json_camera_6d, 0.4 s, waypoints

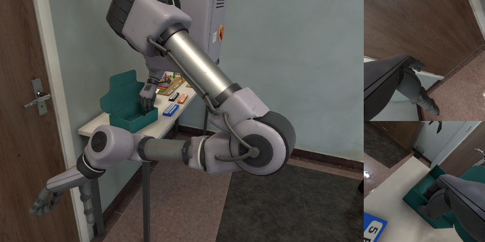R -175 -62 1368, -6 89 45, -38 40 -84, 5, tips 15 34 124, 21 55 126, 5 54 124, -11 50 122, -28 49 109. L -274 223 608, -12 98 14, 96 15 -24, 96, tips 15 12 123, 26 -105 124, 5 -106 125, -16 -106 122, -40 -102 103. Base. Camera 624, 5 -89 -45
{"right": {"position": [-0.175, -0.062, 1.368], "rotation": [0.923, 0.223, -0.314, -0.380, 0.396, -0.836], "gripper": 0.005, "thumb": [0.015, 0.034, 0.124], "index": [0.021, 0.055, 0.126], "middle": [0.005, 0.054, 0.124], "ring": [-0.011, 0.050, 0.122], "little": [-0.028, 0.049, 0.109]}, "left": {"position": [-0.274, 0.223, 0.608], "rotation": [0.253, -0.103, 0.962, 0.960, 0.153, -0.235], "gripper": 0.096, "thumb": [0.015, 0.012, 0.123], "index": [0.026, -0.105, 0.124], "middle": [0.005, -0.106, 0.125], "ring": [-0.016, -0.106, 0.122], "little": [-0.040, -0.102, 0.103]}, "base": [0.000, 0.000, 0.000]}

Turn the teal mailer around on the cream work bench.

{"right": {"position": [-0.190, -0.067, 1.376], "rotation": [0.989, 0.113, -0.096, -0.136, 0.445, -0.885], "gripper": 0.000, "thumb": [0.015, 0.050, 0.119], "index": [0.020, 0.043, 0.122], "middle": [0.005, 0.053, 0.124], "ring": [-0.011, 0.049, 0.121], "little": [-0.029, 0.049, 0.109]}, "left": {"position": [-0.274, 0.223, 0.607], "rotation": [0.253, -0.104, 0.962, 0.960, 0.153, -0.236], "gripper": 0.096, "thumb": [0.015, 0.012, 0.123], "index": [0.026, -0.105, 0.124], "middle": [0.005, -0.106, 0.125], "ring": [-0.016, -0.106, 0.122], "little": [-0.040, -0.102, 0.103]}, "base": [0.000, 0.000, 0.000]}
